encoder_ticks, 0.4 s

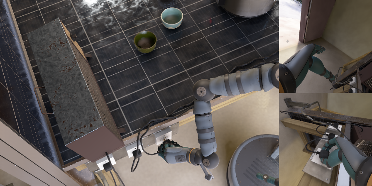R joints 57 48 -100 93 16 -101 64, 400 -386 686, -33 -76 -55, 93 -37 -5, 27, tips 14 25 124, 25 67 125, 7 68 125, -10 43 56, -22 42 51. L joints 83 31 -62 139 33 -98 140, 430 -18 1057, 47 -73 -49, -86 -51 -6, 96, tips 15 12 123, 21 -106 124, 4 -106 125, -13 -107 122, -28 -104 102. Torso joints 622. Camera 745 -59 2016, -29 -39 -88, -71 70 -8
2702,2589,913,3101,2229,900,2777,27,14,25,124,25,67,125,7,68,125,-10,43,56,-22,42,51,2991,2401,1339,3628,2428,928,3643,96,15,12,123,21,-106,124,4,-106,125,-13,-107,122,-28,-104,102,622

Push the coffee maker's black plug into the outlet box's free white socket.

2687,2573,910,3093,2198,878,2819,12,17,64,107,21,46,118,5,48,117,-11,42,56,-21,41,51,2991,2402,1338,3628,2427,928,3643,96,15,12,123,21,-106,124,4,-106,125,-13,-107,122,-28,-104,102,622
